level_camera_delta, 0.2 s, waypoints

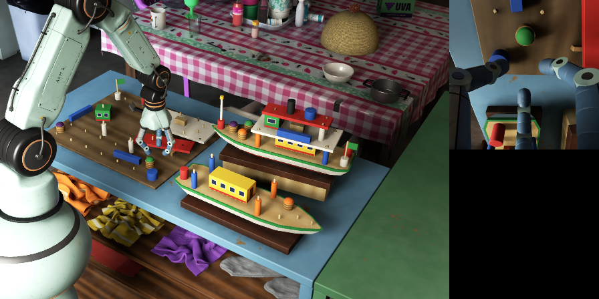R -180 1032 1474, 0 100 0, 89 0 46, 41, tips 0 -29 147, 25 14 147, -24 14 147. Base. Camera 1124, 1 57 82, 100 -3 0

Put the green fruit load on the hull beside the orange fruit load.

R478518513501502501501t500501500i500500500m500500500 B500500500
